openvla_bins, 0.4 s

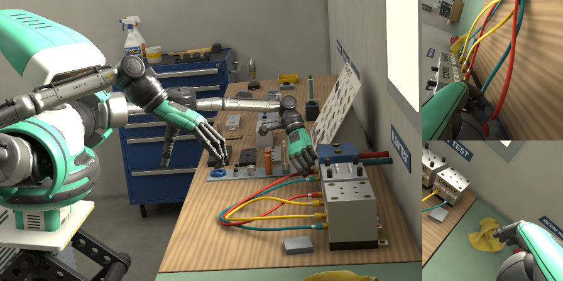R -37 41 1273, 11 95 28, 99 -7 -14, 96, tips 15 -12 123, 21 106 124, 4 106 125, -13 107 122, -28 104 102. L 289 103 1842, 51 86 10, 30 -29 91, 0, tips 21 -37 105, 19 -56 107, 6 -46 63, -10 -44 55, -22 -42 51. Base. Camera 1537, -10 -95 -28

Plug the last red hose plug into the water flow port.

128 128 128 128 128 128 255 128 128 128 128 128 128 128 128 128 128 128 128 128 128 128 121 129 128 128 128 128 0 128 128 128 128 128 128 128 128 128 128 128 128 128 128 128 129 128 128
